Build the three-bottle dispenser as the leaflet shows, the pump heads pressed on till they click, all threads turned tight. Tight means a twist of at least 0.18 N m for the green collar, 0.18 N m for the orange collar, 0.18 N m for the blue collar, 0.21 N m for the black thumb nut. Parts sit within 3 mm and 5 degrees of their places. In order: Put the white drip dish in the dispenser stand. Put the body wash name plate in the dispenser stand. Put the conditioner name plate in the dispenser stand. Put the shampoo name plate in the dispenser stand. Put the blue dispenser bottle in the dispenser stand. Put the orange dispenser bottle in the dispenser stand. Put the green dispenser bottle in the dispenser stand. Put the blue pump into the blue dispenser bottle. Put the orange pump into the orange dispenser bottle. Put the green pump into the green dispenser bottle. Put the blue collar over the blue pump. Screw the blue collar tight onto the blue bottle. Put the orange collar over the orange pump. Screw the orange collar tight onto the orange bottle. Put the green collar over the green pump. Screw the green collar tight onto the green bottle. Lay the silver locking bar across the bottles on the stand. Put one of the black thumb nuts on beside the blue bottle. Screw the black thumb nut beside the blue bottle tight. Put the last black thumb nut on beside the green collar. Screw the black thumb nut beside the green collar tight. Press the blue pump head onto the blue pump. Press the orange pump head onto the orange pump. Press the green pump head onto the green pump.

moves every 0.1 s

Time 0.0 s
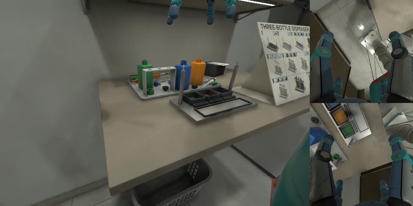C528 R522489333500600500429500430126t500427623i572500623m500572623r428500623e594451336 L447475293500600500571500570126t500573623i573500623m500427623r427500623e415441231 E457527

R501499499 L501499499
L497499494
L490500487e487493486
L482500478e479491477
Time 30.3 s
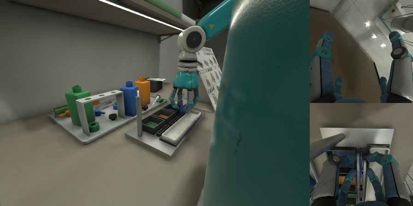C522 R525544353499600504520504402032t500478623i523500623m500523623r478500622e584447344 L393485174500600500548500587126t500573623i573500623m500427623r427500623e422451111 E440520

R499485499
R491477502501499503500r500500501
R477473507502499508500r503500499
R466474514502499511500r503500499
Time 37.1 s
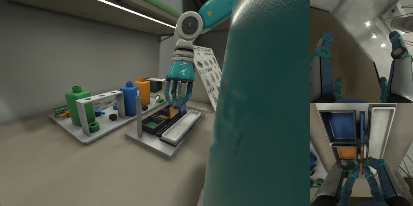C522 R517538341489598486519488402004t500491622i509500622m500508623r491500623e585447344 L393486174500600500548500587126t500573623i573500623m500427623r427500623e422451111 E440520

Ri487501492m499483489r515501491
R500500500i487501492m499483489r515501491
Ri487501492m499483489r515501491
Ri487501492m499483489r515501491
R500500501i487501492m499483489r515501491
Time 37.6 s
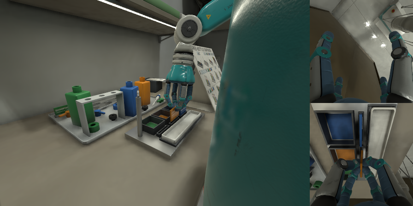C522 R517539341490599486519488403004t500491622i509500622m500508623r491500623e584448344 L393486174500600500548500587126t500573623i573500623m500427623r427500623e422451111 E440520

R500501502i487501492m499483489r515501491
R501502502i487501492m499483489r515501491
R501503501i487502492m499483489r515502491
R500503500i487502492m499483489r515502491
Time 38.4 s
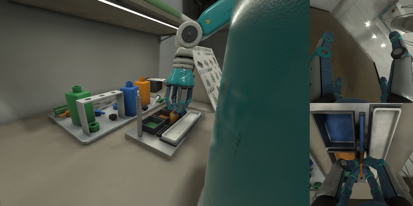C522 R517541341487598484520487403004t500491622i509500622m500508623r491500623e584449345 L393486174500600500548500587126t500573623i573500623m500427623r427500623e422451111 E440520

R502502501497499506500i487502493m499483489r515502491
R502502501498499505500i487502493m499483489r515502491
R502502501i487502493m499483489r515502491
R501503500i487502492m499483489r515502491
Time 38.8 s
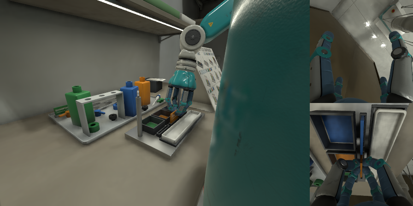C522 R517543342482597481521485403004t500491622i509500622m500508623r491500623e585448344 L393486174500600500548500587126t500573623i573500623m500427623r427500623e422451111 E440520

R501502500i487502492m499483489r515502491
R500501500i487502492m499483489r515502491
Ri487502492m499483489r515502491
Ri487502492m499483489r515502491
R500499500i487502493m498483489r515502492
Ri487502493m498483489r515502492
Ri487502493m498482489r515502492
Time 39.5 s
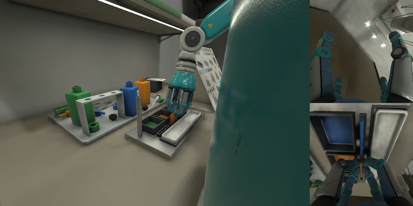C522 R517543342482597481521485403004t500491623i509500623m500509623r491500623e585448344 L393486174500600500548500587126t500573623i573500623m500427623r427500623e422451111 E440520

Ri487502492m498482489r515502491
Ri487502492m498482489r515502491
Ri487502492m498482489r515502491
Rt500505498i493501497m499491495r508501496
Rt500499500i500500501m500499500r500500501
Rt500499500i502500500m500501500r499500500
Rt500497500i503500500m500502500r497500500
Rt500497499i504500499m500503499r496500499
Rt500492500i508500500m500509500r491500500
Rt500489500i511500500m500514499r487500499
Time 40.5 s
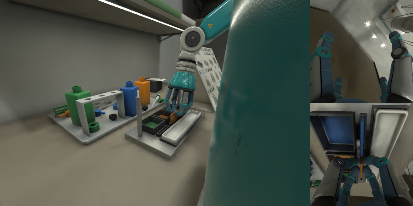C522 R517543342482597481521485403016t500486622i515500623m500515623r485500623e585448344 L393486174500600500548500587126t500573623i573500623m500427623r427500623e422451111 E440520

Ri508500501m500511500r491500500
Rt500491501m500506500
Rt500492502
Ri501500500
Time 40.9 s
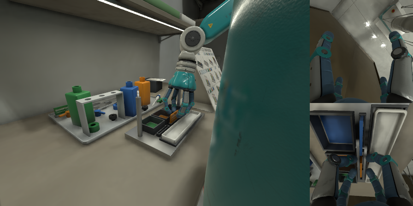C522 R517543342482597481521485403029t500480621i521500623m500523623r478500623e585448344 L393486174500600500548500587126t500573623i573500623m500427623r427500623e422451111 E440520

Rt500493503
R500494500t500493503
R499485500t500493503
R490477501501501502500t500499501
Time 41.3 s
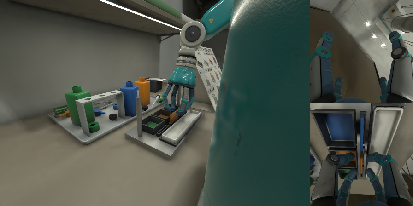C522 R516539342482597482521486403036t500473624i522500623m500523623r478500623e586447343 L393486174500600500548500587126t500573623i573500623m500427623r427500623e422451111 E440520

R476473502504501505500t500503499
R463473503507501506500t500504499
R455476505507501506500t500503499
R452478506506501506500
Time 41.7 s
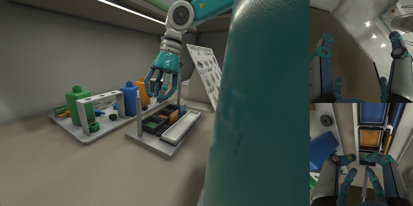C522 R500529343473596491521496402032t500477623i522500623m500523623r478500623e583449346 L393486174500600500548500587126t500573623i573500623m500427623r427500623e422451111 E440520

R450479507506501507500t500501500
R450481507507501507500
R450484509506501506500
R449488513505501506500
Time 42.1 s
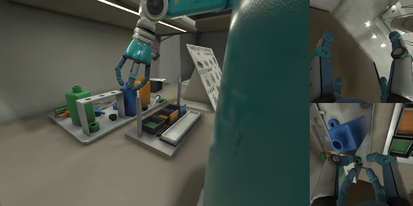C522 R477521347464593499519507402032t500478623i522500623m500523623r478500623e570458355 L393486174500600500548500587126t500573623i573500623m500427623r427500623e422451111 E440520

R450493516505501507500e463517515
R452499519505501506500e462516512
R453505521504501506500e462521510
R454511523502501505500e463524508
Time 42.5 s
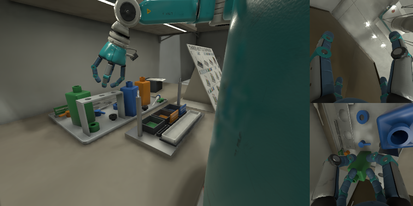C522 R455522355456590505517514402032t500478623i522500623m500523623r478500623e553467361 L393486174500600500548500587126t500573623i573500623m500427623r427500623e422452111 E440520

R454514524502501503500e460522505 Le500500500
R453513522502501500500e453519502
R451510517501500496500
R450506508501501493500
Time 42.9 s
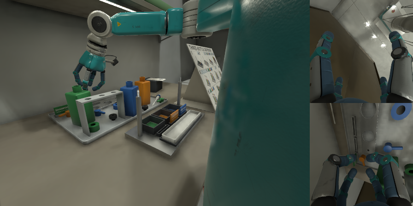C522 R434527363459591506517515403032t500478623i522500623m500523623r478500623e532475361 L393485174500600500548500587126t500573623i573500623m500427623r427500623e422451111 E440520

R449509497502502490500
R452510488503503488500
R457512483503503488500
R468514485503503490500
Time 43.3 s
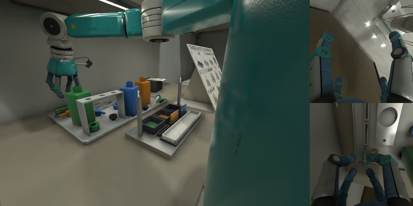C522 R414533357475596511516516403032t500478623i522500623m500523623r478500623e503478350 L393486174500600500548500587126t500573623i573500623m500427623r427500623e422451111 E440520

R482515491502502493500
R493512496501501496500
R499505499
hold
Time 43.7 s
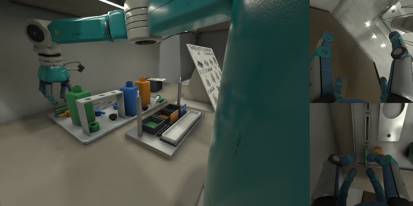C522 R411538356481597513516516403032t500478623i522500623m500523623r478500623e494480343 L393486174500600500548500587126t500573623i573500623m500427623r427500623e422451111 E440520

hold
hold
R501506499t500504500i496500500m500496500r503500500
R501513499501499500500t500505500i495500500m500495500r504500500
R501514499t500505500i495500500
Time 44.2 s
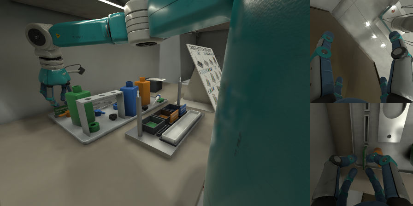C522 R411541356481597514516517403027t500481623i520500623m500520623r479500623e494482343 L393486174500600500548500587126t500573623i573500623m500427623r427500623e422451111 E440520

R501512500t500505500i495500500m500495500r504500500
R501510500t500505500i495500500m500495500r504500500
R501506500t500505500i495500500m500495500r504500500
R501502500t500505500i494500500m500495500r504500500
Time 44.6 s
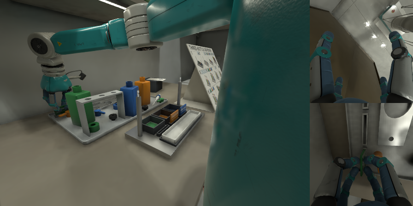C522 R411545356481597514516517403015t500486623i514500623m500515623r484500623e494484343 L393486174500600500548500587126t500573623i573500623m500427623r427500623e422451111 E440520

Rt500505500i494500500m500495500r505500500
Rt500505500i494500500m500495500
Rt500500499i499500499m500494499r505500500
Rt500500499m500499499r505500500
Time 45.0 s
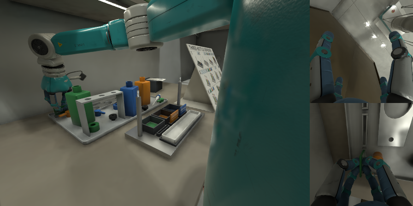C522 R411546356481597514516517403008t500489624i511500624m500511624r488500623e494485343 L393486174500600500548500587126t500573623i573500623m500427623r427500623e422451111 E440520

Rm500500499r503500500
Rt500507497i491500496m500493496r505500496
Rt500511495i484500493m500486493r510500493
Rt500513493i480500490m500482490r515500490
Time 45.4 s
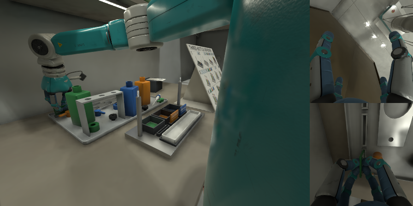C522 R411546356481597514516517403006t500491623i510500624m500510623r490500622e494485343 L393486174500600500548500587126t500573623i573500623m500427623r427500623e422451111 E440520

hold
R500496500
R500488500500500501500r514500492
R503479502500499502500
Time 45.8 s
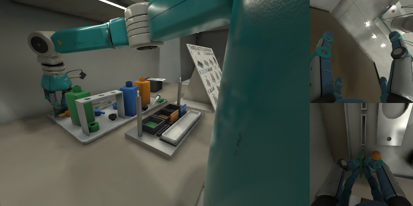C522 R412543356480597514517517403004t500491623i509500624m500509622r491500622e494484343 L393486174500600500548500587126t500573623i573500623m500427623r427500623e422451111 E440520

R515473506500499505500
R528472509500499508500
R540474512500499509500
R545477510500499508500
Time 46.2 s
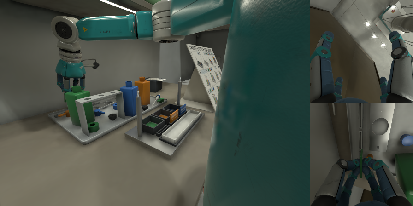C522 R424532360470594513516519403004t500491623i508500624m500509622r491500622e510479354 L393486174500600500548500587126t500573623i573500623m500427623r427500623e422451111 E440520

R548481503501499507500
R549486495502500507500
R548488487502500504500
R547486481502500501500
